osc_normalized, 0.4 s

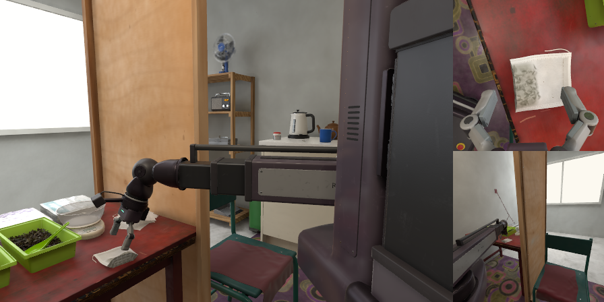R 263 638 56, -8 40 -91, 84 52 16, 70. Camera -438 463 375, 98 -15 -12, -16 -99 -1

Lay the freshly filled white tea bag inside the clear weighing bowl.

[-0.001, 0.002, -0.216, 0.000, 0.000, 0.000, -1.00]
